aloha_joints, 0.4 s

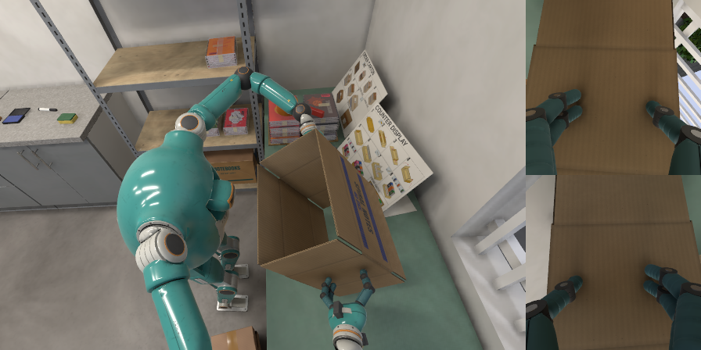R joints 44 74 -15 81 -45 76 -17, 516 -308 273, 24 88 -41, -80 -6 -60, 80, tips 0 -49 146, 12 48 147, -12 48 147. L joints 89 77 -79 105 -25 30 -17, 516 82 273, 24 -89 -39, 80 -5 60, 84, tips 0 52 145, 12 -49 147, -12 -49 146. Torso joints 474. Base. Camera 353 -531 1015, -6 63 -78, 100 -1 -9
[1.560, 1.336, -1.376, 1.830, -0.430, 0.520, -0.302, 0.66, 0.000, 0.052, 0.145, 0.012, -0.049, 0.147, -0.012, -0.049, 0.146, 0.775, 1.288, -0.254, 1.411, -0.787, 1.328, -0.292, 0.63, 0.000, -0.049, 0.146, 0.012, 0.048, 0.147, -0.012, 0.048, 0.147, 0.474, 0.000, 0.000, 0.000]

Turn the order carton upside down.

[1.568, 1.376, -1.413, 1.729, -0.335, 0.777, -0.156, 0.64, 0.000, 0.051, 0.146, 0.012, -0.049, 0.147, -0.012, -0.045, 0.148, 0.885, 1.269, -0.394, 1.455, -0.781, 1.363, 0.014, 0.64, 0.000, -0.050, 0.146, 0.012, 0.048, 0.147, -0.012, 0.047, 0.148, 0.474, 0.000, 0.000, 0.000]
